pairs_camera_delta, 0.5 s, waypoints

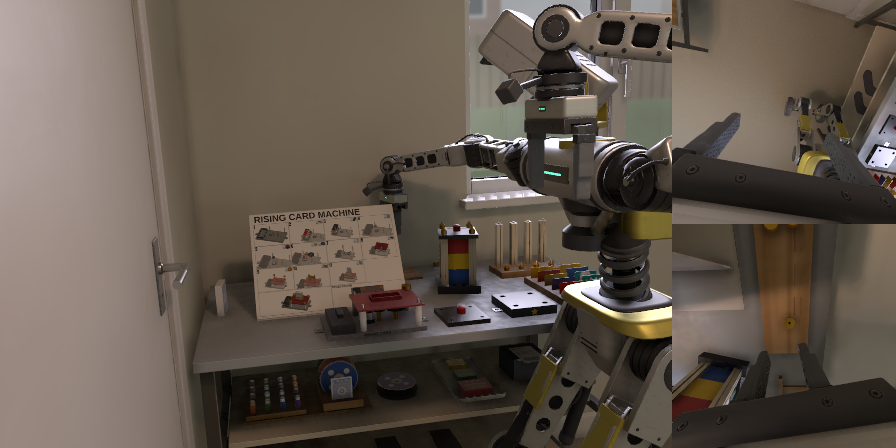R 189 18 1826, 6 98 18, -35 -15 93, 38. L 312 -55 795, 5 98 19, -14 -18 97, 110. Base. Camera 1293, -6 -98 -19

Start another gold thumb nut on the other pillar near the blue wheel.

R: position x=-3 y=+104 z=+31 rotation rx=-1.2 ry=-30.1 rz=-5.9 | L: position x=+0 y=+0 z=+0 rotation rx=+0.0 ry=+0.0 rz=-0.1 | base forward=+0 left=+0 turn_left=+0.0
